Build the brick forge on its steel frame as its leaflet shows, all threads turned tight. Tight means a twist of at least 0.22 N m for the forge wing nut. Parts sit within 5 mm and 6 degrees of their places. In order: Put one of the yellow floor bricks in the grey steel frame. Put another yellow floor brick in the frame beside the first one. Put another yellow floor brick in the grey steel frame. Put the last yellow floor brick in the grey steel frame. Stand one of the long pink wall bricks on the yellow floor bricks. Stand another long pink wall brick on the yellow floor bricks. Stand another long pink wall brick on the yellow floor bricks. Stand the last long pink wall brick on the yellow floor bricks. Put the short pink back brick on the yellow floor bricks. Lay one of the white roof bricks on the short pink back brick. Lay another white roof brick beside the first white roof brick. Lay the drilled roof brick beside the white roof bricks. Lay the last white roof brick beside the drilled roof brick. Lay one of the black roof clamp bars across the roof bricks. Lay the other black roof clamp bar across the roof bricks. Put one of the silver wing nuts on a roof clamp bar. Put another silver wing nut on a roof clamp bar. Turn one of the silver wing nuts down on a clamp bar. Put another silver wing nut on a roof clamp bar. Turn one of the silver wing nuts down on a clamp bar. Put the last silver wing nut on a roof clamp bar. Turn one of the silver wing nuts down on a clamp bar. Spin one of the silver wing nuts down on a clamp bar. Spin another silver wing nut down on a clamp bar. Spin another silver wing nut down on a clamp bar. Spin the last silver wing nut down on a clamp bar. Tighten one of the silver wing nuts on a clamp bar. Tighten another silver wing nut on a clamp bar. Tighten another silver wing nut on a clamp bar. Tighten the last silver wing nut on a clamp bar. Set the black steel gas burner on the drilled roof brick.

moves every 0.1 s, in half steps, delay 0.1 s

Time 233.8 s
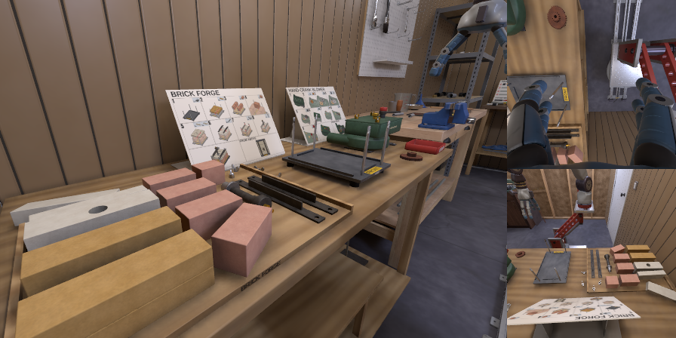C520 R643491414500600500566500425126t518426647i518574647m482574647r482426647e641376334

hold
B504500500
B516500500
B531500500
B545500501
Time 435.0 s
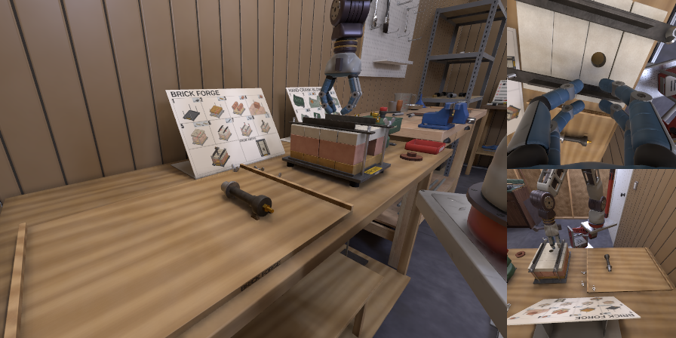C520 R559517428500600501588501452022t518481646i518519647m482519646r482481646e572398351

R396510503500450500500
R396518501500450502500
R401532500498452502500
R405544501498454500500
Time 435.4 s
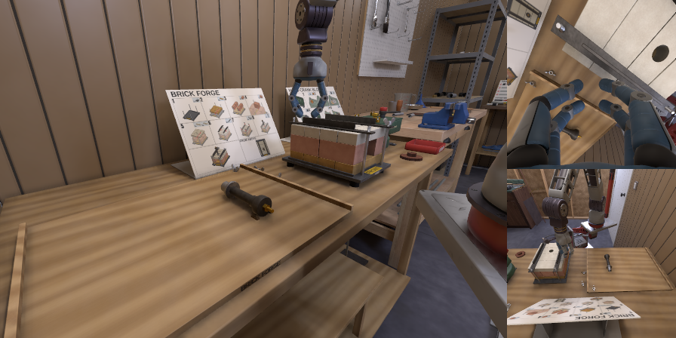C520 R536521428500600500599500488022t518481646i518519647m482519646r482481646e561402355

R409552501500456500500
R411556502500458502500
R412558504500458502500
R413560502500456502500
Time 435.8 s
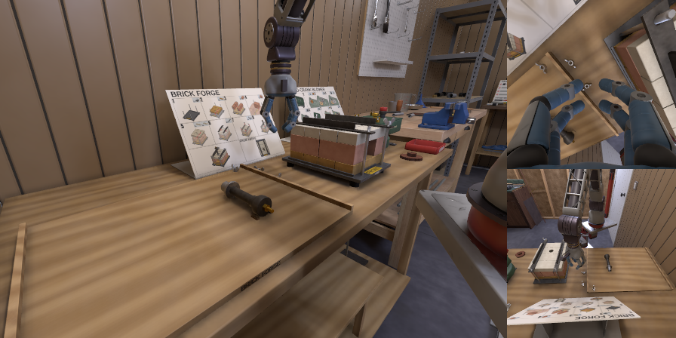C520 R516533429500600500598500521022t518481646i518519647m482519646r482481646e549411362

R411558500502456502500
R411558502502458500500
R413558502500458500500
R417556501500460502500
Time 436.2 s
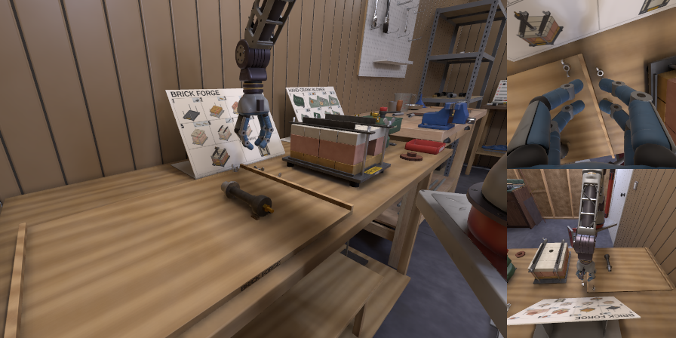C520 R497546429501600500586500551022t518481646i518519647m482519646r482481646e536423367

R433544501500468502500
R453530501500478502500
R476516500502488502500
hold
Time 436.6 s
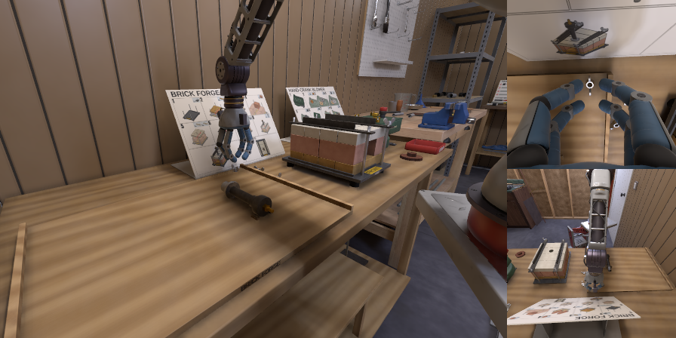C520 R486553429500600500575500566022t518481646i518519647m482519646r482481646e529430369

R500500500500500500500
hold
hold
R502512500t500501500i500498500m500499500r500501500
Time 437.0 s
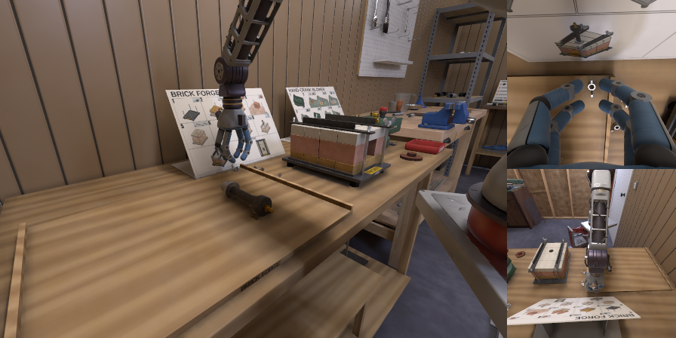C520 R486553429500600500575500566022t518481646i518519647m482519646r482481646e529430369

R502524500t500505500i500495500m500496500r500504500
R500530498i500495500
R500526498502500498500t500505500i500495500m500496500r500504500
R500520500t500504500i500495500m500496500r500504500
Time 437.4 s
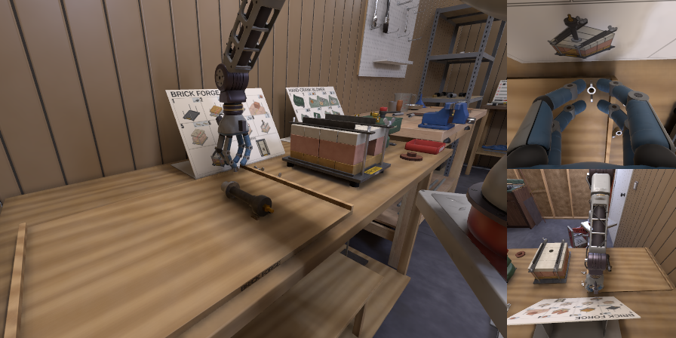C520 R486559429500600500575499566012t518486646i518514647m482515646r482484646e528433370

R500512500t500504500i500495500m500496500r500504500
Rt500504500i500494500m500496500r500504500
R500502500t500504500i500494500m500496500r500504500
Rt500504500i500494499m500496500r500504500
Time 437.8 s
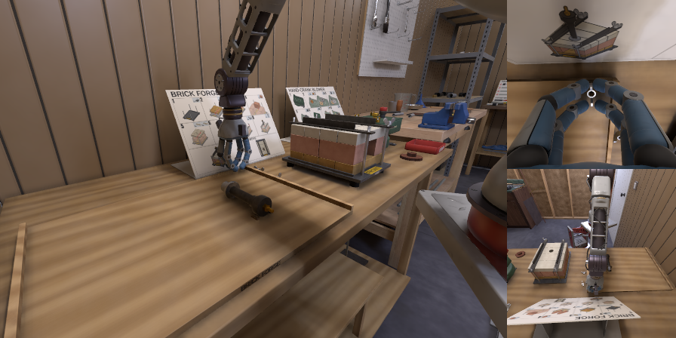C520 R486560429501600501575499566002t518491647i518509647m482511646r482489646e527434370

Rt500499500i500499499m500496500r500505500
Rt500499500m500495500r500505500
Rt500506498i500492497m500494498r500506498
Rt500517492i500477488m500480489r500520489
